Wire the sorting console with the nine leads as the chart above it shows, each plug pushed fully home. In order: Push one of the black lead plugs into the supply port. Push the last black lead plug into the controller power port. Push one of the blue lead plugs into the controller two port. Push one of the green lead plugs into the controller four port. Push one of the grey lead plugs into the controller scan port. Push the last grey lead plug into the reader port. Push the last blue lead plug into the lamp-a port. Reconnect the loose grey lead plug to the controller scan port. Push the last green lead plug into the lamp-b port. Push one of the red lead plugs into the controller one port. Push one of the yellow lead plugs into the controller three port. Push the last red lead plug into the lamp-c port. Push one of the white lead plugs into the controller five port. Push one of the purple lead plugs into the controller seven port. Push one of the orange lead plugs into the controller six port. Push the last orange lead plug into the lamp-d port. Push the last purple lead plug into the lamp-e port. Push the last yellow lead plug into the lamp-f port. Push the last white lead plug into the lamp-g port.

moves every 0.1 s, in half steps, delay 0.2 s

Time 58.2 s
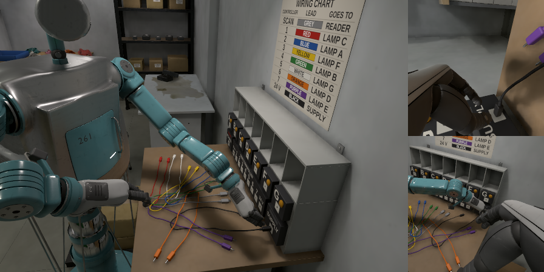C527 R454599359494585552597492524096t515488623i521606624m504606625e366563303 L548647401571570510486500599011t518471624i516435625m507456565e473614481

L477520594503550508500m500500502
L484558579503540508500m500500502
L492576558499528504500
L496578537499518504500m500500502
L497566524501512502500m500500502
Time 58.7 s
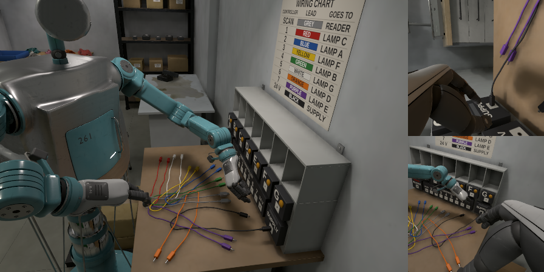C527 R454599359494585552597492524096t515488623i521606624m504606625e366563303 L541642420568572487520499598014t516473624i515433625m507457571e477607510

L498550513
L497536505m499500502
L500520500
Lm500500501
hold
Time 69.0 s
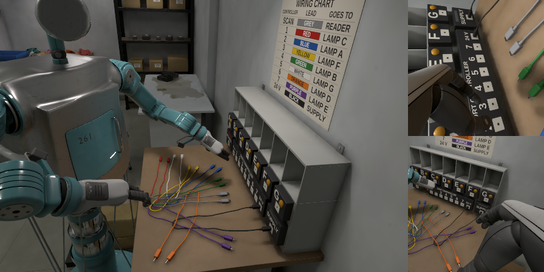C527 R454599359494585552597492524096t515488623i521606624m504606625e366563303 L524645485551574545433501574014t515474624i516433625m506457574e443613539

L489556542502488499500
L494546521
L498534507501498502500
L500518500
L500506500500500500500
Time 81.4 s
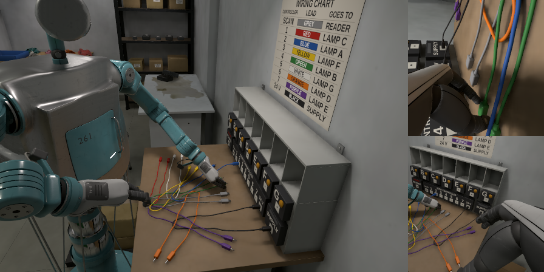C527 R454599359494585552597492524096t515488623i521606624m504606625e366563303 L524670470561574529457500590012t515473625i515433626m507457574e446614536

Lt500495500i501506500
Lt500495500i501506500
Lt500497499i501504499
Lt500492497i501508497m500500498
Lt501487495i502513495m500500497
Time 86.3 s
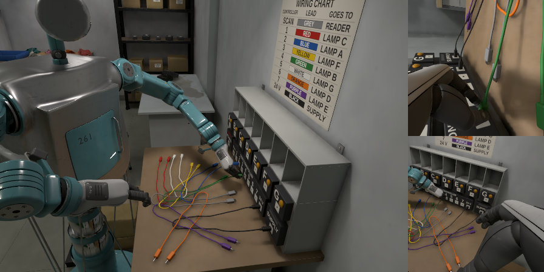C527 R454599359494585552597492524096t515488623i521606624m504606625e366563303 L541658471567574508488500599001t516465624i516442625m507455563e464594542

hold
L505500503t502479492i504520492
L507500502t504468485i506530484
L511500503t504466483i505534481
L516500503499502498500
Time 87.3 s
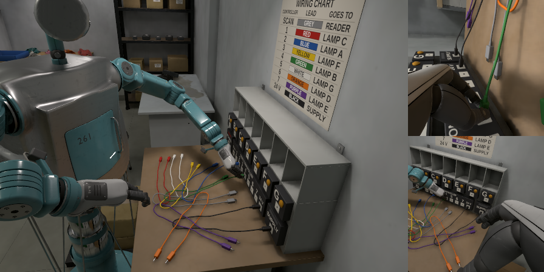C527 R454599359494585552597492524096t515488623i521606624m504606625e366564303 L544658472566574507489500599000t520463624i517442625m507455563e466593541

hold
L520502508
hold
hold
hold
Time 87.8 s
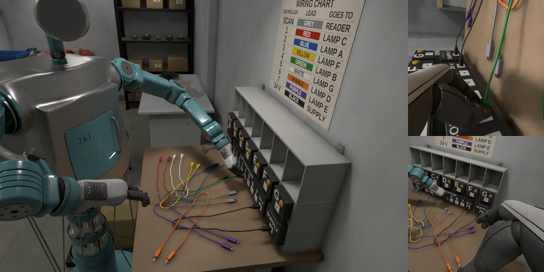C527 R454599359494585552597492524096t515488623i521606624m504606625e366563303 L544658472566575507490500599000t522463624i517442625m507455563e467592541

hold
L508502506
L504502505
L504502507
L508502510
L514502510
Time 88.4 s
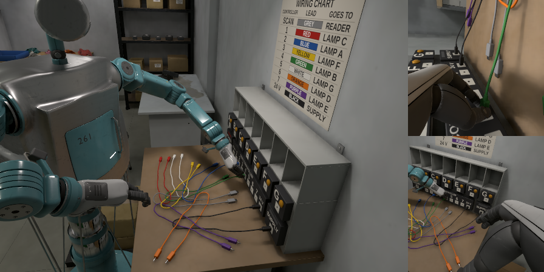C527 R454599359494585552597492524096t515488623i521606624m504606625e366564303 L545658472567574507489500599000t521463624i516442625m507455563e467592541

L519500513
L519500513
hold
hold
hold
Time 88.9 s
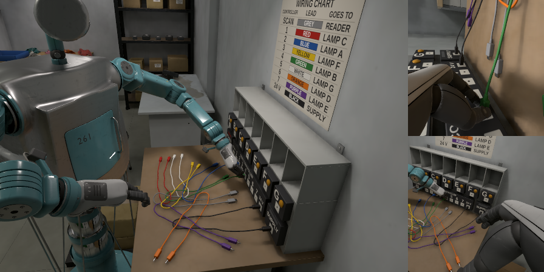C527 R454599359494585552597492524096t515488623i521606624m504606625e366563303 L545658472566575506490501599000t521463624i516442626m507455563e468591541

hold
L513500508
L508500506
L503500501
L497500499
L495500497
L495500497
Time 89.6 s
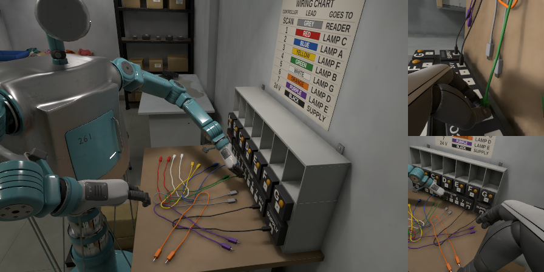C527 R454599359494585552597492524096t515488623i521606624m504606625e366564303 L545658472567574507489500599000t521463624i516442626m507455563e467592541

hold
L496500499
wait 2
L497500499t500482493i503519492
L500500500t501500500i500501500
Lt500501500i500499500
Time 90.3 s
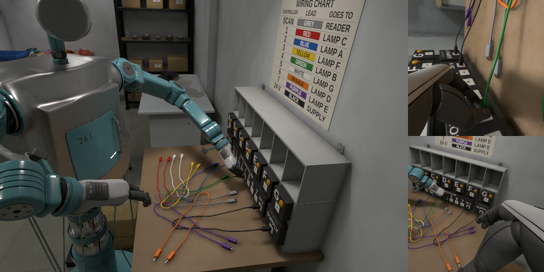C527 R454599359494585552597492524096t515488623i521606624m504606625e366563303 L545658472567574508489500599000t520463624i516442626m507455563e466593541

L498498501t500501500i500498500
L482484497t500501499
L466464492t500502499i500498499
L455438479500496500500t498508500i500493500m500502503
L454424458500492500500t497510501i500491500m500501503
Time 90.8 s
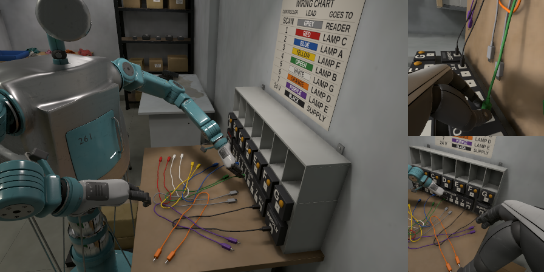C527 R454599359494585552597492524096t515488623i521606624m504606625e366564303 L542655472567574508489500599004t520466624i516440626m507455563e466592542

L463434426500488500500t496508501m499501507
L473460401499484503500m499500506
L483510404499482503500m499500506
L486556420500486500500t499501500m500500502
L486580446502490499500i499500500m500500502
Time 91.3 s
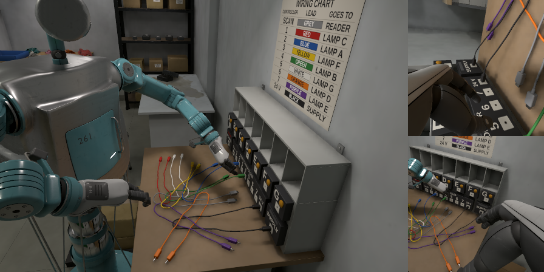C527 R454599359494585552597492524096t515488623i521606624m504606625e366564303 L533641455565575514479501598017t516476625i516431626m506456570e466597539

L491574467500494500500m500500502
L495558485
L499542496m500500502
L500524500
hold
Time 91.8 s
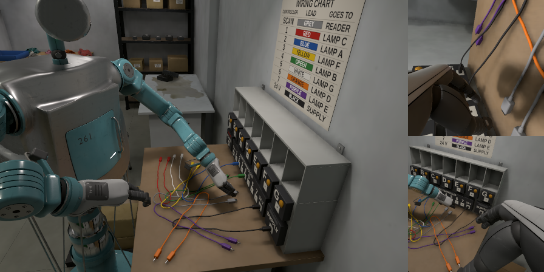C527 R454599359494585552597492524096t515488623i521606624m504606625e366564303 L531658445564575518472500596018t516476625i515430626m506457573e464613524

hold
hold
L501520502502502499500
L501542502501504497500
L501546502
L499536503500504500500
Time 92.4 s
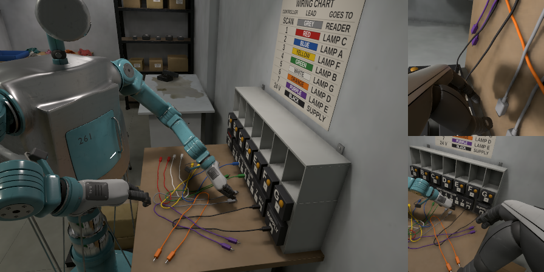C527 R454599359494585552597492524096t515488623i521606624m504606625e366563303 L531662445564575518473500596018t516476625i515430626m506457574e463614523

L500520500
L500508500
hold
hold
Lt499494500i500506500
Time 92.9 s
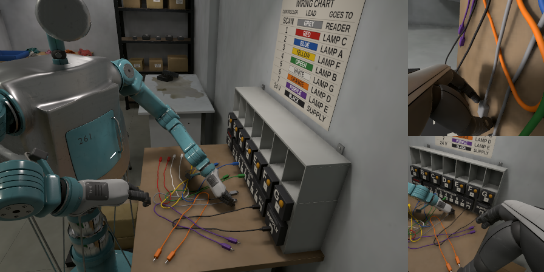C527 R454599359494585552597492524096t515488623i521606624m504606625e366563303 L531669445565574517475500597018t516476625i515430626m506457574e461616521

hold
Li500506500
Lt500495500i500506500
Lt500496500i500506500
Lt500495500i501507500
Lt501498499i501504499
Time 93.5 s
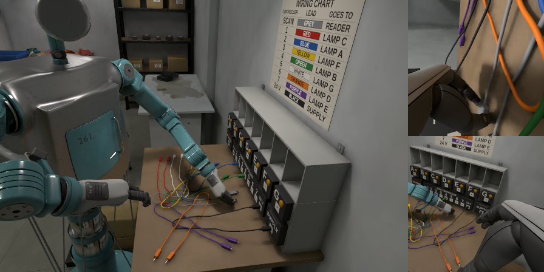C527 R454599359494585552597492524096t515488623i521606624m504606625e366563303 L531669445565574517475500597007t515469625i515438626m506457574e461616522

Lt501492498i501508497m500500498
Lt501487496i502512495m500500497
Lt501486495i502513495
Lt501485496i502513496m500500497
Lm500500497
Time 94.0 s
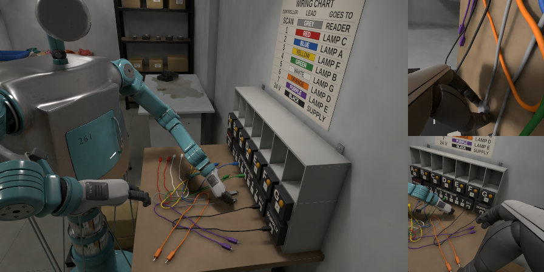C527 R454599359494585552597492524096t515488623i521606624m504606625e366564303 L531669445565574517475500597005t515469625i516440625m506456573e461616522

Lm500500497
Lm500500497
hold
Li502514495m500500497
hold
Lm500500497
hold
Lm500499497
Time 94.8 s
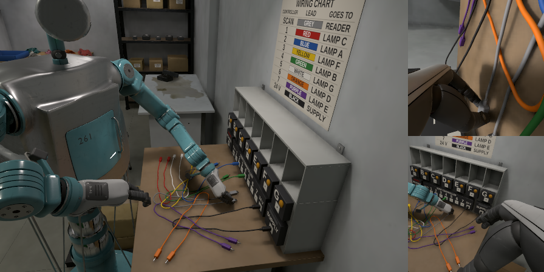C527 R454599359494585552597492524096t515488623i521606624m504606625e366563303 L531669445565574517475500597005t515468625i516440626m506456566e461616522

L497500499t502484495i503516495
L480498496t502483494i503517494
L461492490t502482494
L449478487
L449464487
L468450494e503490514
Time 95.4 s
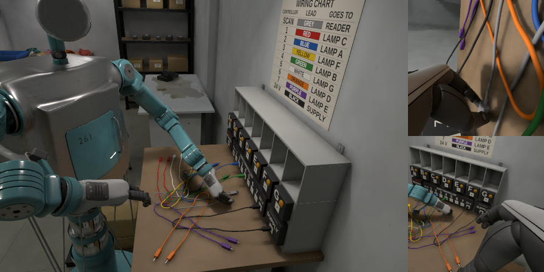C527 R454599359494585552597492524096t515488623i521606624m504606625e366564303 L527669444565574517475500597005t515467624i516440626m506455563e459617522

L489444497e515482512
L497452499e516484509
L500466500
L500482500
hold
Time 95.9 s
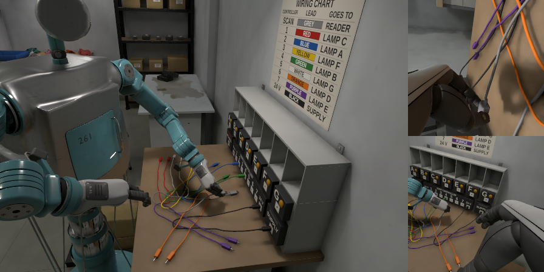C527 R454599359494585552597492524096t515488623i521606624m504606625e366563303 L520657442565574517475500597005t515467624i516440626m506455563e459615525

hold
hold
L501480508
L501460523500502500500
L503444547
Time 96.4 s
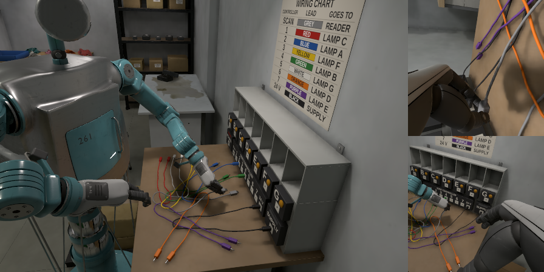C527 R454599359494585552597492524096t515488623i521606624m504606625e366563303 L520654442565574517475500597005t515467624i516440626m506455563e460614525

L506442574500504500500
L507456597500506500500
L508472613
L509490621500504500500
L509502621500504500500
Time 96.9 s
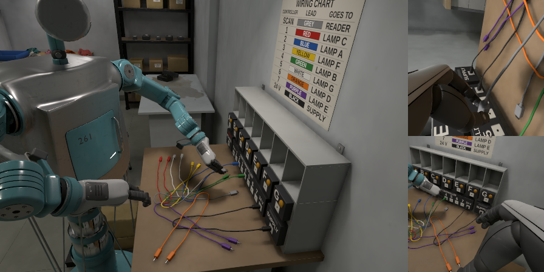C527 R454599359494585552597492524096t515488623i521606624m504606625e366563303 L521642457566574515478500598005t515467624i516440626m506455563e460600541

L509512621500504500500
L509518617500504500500
L506520595
L502518571501502502500
L503516560501502502500
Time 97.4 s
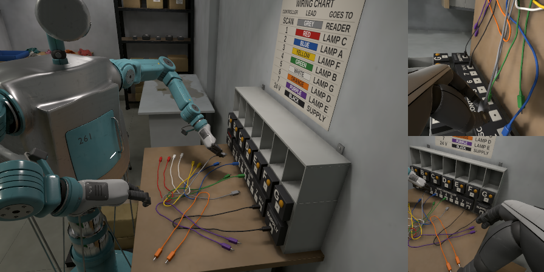C527 R454599359494585552597492524096t515488623i521606624m504606625e366563303 L523643491567574512482500598005t515467624i516440626m506455563e453569558

L505516559
L505518559
L506522555500500500500
L507522552500502500500
L512526549
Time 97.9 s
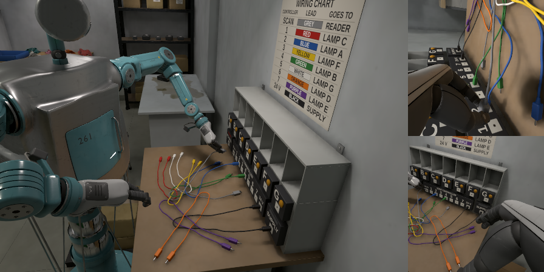C527 R454599359494585552597492524096t515488623i521606624m504606625e366563303 L524648507566574511484500599005t515467624i516440626m506455563e454559558

L526532540500502500500
L534538527
L533532516
L523520507
hold
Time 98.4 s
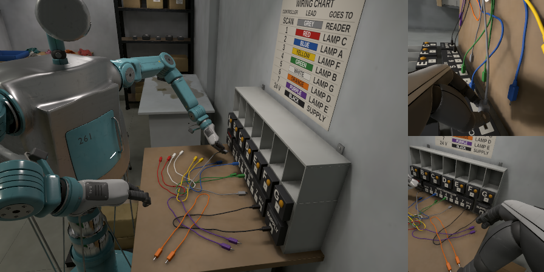C527 R454599359494585552597492524096t515488623i521606624m504606625e366563303 L529656517566574510485500599005t515467624i516440626m506455563e453564558

L504502499
hold
hold
hold
L508500504499504498500
L514502504499508496500
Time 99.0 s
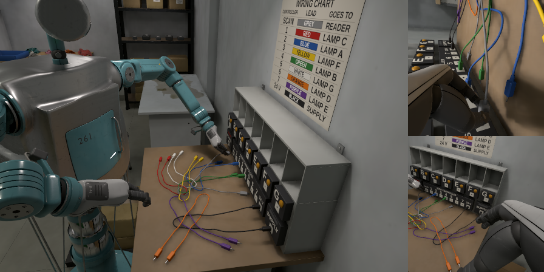C527 R454599359494585552597492524096t515488623i521606624m504606625e366563303 L532658517566574510485500599005t515467624i516440626m506455563e454569558

L516502503
L513500502
L509498501
L506500500
hold
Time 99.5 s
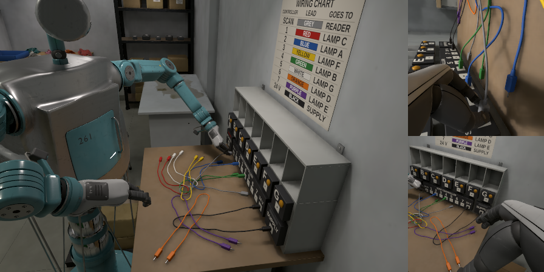C527 R454599359494585552597492524096t515488623i521606624m504606625e366563303 L534658518568573507489501599005t515467624i516440626m506455563e454571557

hold
L503500501
hold
hold
hold
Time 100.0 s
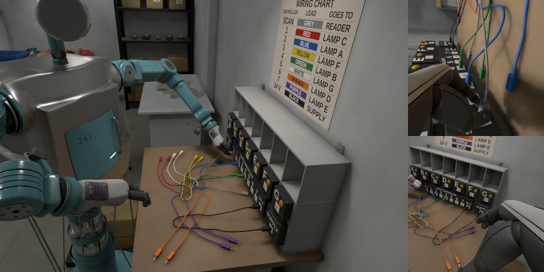C527 R454599359494585552597492524096t515488623i521606624m504606625e366563303 L535658518568573507489501599005t516467624i516440626m506455563e455571557

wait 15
L505500503499502498500t501479492i504522491
L508500504t502469486i506532484m500500501
L510500505500502500500t502466484i505535481
L514500504t503466484i504536480
L520498508t503466484m500500499
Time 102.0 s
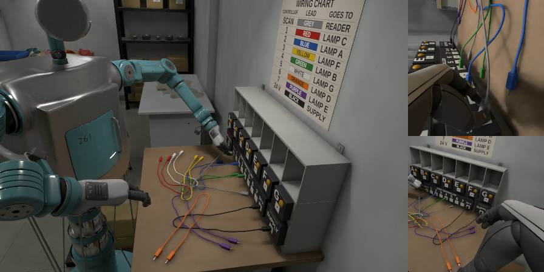C527 R454599359494585552597492524096t515488623i521606624m504606625e366563303 L536658518568573506489501599004t517466624i519440626m506455563e455571557

L523498511
L523498513
L525498513
hold
L518498511503498497500
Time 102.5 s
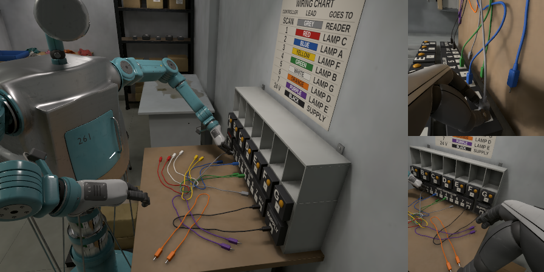C527 R454599359494585552597492524096t515488623i521606624m504606625e366563303 L537657518568573505491501600003t518466624i516440626m506455563e457570556

hold
hold
L508500506t500474489i505528487
L501500502t500491497i502510497
L500502500t500501500i500499500
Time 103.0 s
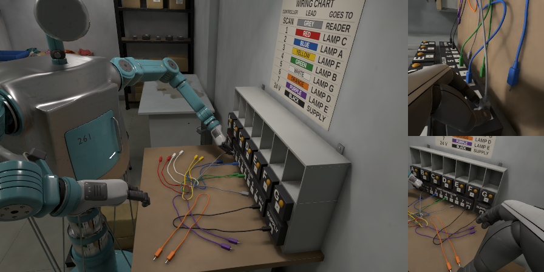C527 R454599359494585552597492524096t515488623i521606624m504606625e366563303 L538657519568573506491501600003t519466624i516440626m506455562e458570555

L498498501t500501500i500499500
L485484499500500500500t500502500i499499500
L469466496t500502500i499499500
L449444492t499505500i499495499m500500502
L435428490t498510500i500490499
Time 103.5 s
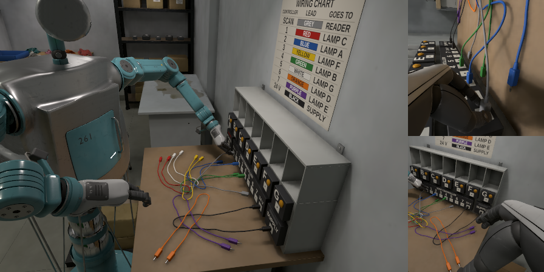C527 R454599359494585552597492524096t515488623i521606624m504606625e366563303 L536656518569573507490500600007t519468624i516437626m506455562e457568556

L434418490t497515500i500486499m500501507
L438416491t498513500i500487500m500501504
L449426492t498509500m500501508e452428508
L458440493e466436499
L468458494i500499500m500500505e477452495
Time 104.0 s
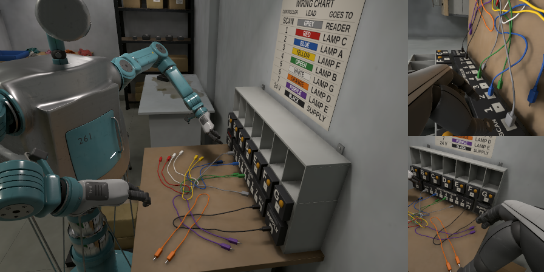C527 R454599359494585552597492524096t515488623i521606624m504606625e366563303 L521638516569572507490500599027t516482624i515424625m506456568e443552562

L479470494e484468495
L489484497e489484499
L496494499
hold
hold
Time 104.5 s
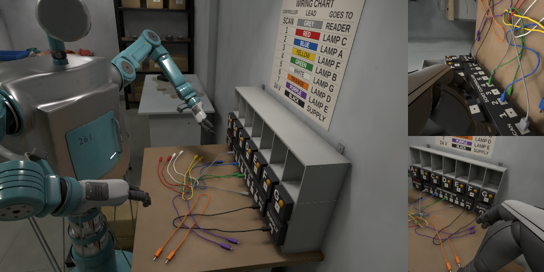C527 R454599359494585552597492524096t515488623i521606624m504606625e366564303 L514627515569573507490500600033t515486624i515420626m506456574e436540562

hold
L502502499
L504504492500502500500
L509508482502506499500
L516512467506510498500
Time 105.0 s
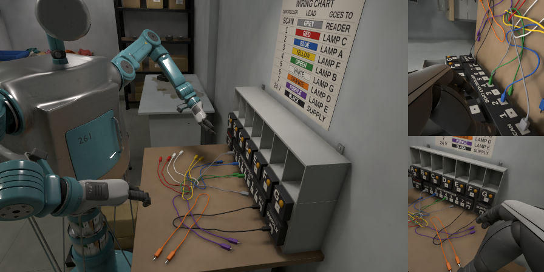C527 R454599359494585552597492524096t515488623i521606624m504606625e366563303 L514627515569573506490500600033t515486624i515420626m506456574e436540562

L522516453507514496500
L526518439507516496500
L528520425509518495500
L528522413508520493500
L527520405508522493500
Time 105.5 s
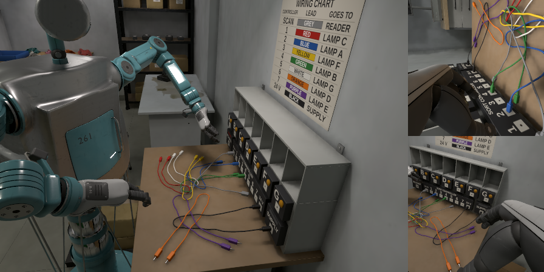C527 R454599359494585552597492524096t515488623i521606624m504606625e366563303 L519631503571570502502495600033t515486624i515420626m506456574e444547561

L527516398506522492500
L522514396504520492500e545592470
L520508394504518492500e539600464
L512506403503514495500e527606460
L512500410498512494500e516606454
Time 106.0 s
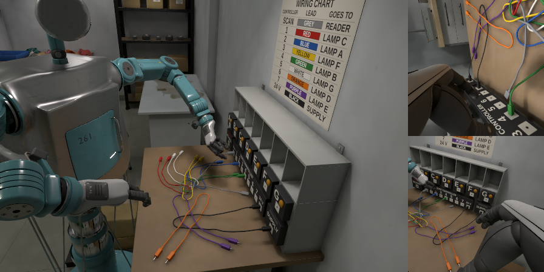C527 R454599359494585552597492524096t515488623i521606624m504606625e366563303 L526635479575566493518489598033t515486624i515420626m506456574e457568556

L508502422497508499500e504606450
L504502435496506501500e494602445
L500504449497504503500e483598442
L496508463496502506500e477590442
L494512475497500509500e470582442
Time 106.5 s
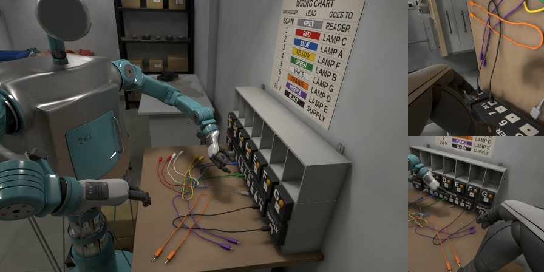C527 R454599359494585552597492524096t515488623i521606624m504606625e366563303 L529636456575564486528489595033t515486624i515420626m506456574e461595544

L491516484496500512500e467572444
L489518491495500510500e464562449
L489520497495500510500e464550455
L488520502497500509500e468540460
L488518502497500509500e475530468
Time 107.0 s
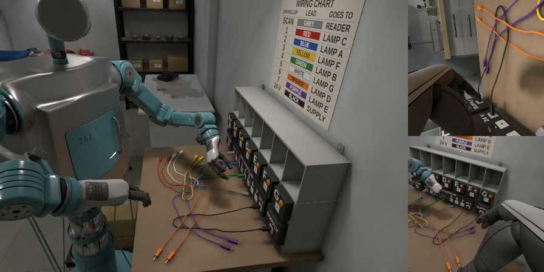C527 R454600359494585552597492524096t515488623i521606624m504606625e366564303 L526640450569570482530496595033t515486624i515420626m506456574e453616529

L490514501498498507500e482522477
L494508502499498504500e489512485
Le494506494
hold
hold
